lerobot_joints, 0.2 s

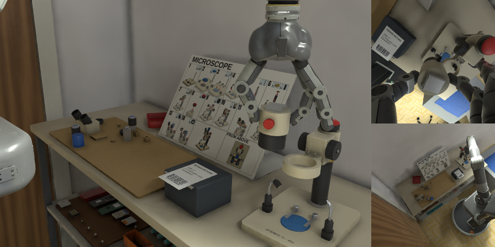R joints 2 30 -37 95 0 72 -9, 555 -276 248, 1 -1 -100, 58 -81 2, 51, tips 0 -38 175, 30 95 176, 0 36 178, -30 94 176. Torso joints 733. Base. Camera -58 -649 473, 66 67 -34, 71 -70 1
{"j1.pos": 1.5, "j2.pos": 30.2, "j3.pos": -36.6, "j4.pos": 94.6, "j5.pos": -0.3, "j6.pos": 71.7, "j7.pos": -9.2, "grip.pos": 33, "thumb_x.pos": 0.0, "thumb_y.pos": -37.9, "thumb_z.pos": 175.3, "index_x.pos": 30.3, "index_y.pos": 94.9, "index_z.pos": 176.4, "middle_x.pos": 0.0, "middle_y.pos": 36.1, "middle_z.pos": 177.6, "ring_x.pos": -30.3, "ring_y.pos": 94.3, "ring_z.pos": 176.3, "t1.pos": 733.5, "forward.pos": 0.0, "left.pos": 0.0, "turn_left.pos": 0.0}

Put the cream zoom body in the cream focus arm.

{"j1.pos": 4.7, "j2.pos": 34.4, "j3.pos": -38.5, "j4.pos": 88.0, "j5.pos": 1.2, "j6.pos": 75.4, "j7.pos": -3.6, "grip.pos": 24, "thumb_x.pos": 0.0, "thumb_y.pos": -6.6, "thumb_z.pos": 164.7, "index_x.pos": 30.3, "index_y.pos": 95.4, "index_z.pos": 176.2, "middle_x.pos": 0.0, "middle_y.pos": -10.1, "middle_z.pos": 157.8, "ring_x.pos": -30.3, "ring_y.pos": 94.1, "ring_z.pos": 176.7, "t1.pos": 733.6, "forward.pos": -0.1, "left.pos": 0.0, "turn_left.pos": 0.0}
